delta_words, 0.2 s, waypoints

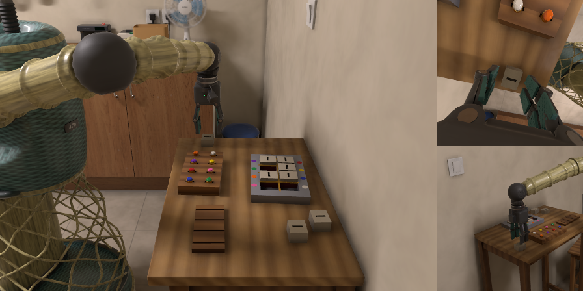R -35 507 1152, 1 100 0, -100 1 7, 55. Camera 571, 0 45 89, 100 0 0

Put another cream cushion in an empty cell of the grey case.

R left 2 down 7 away 2 cw 1 tipleft 1
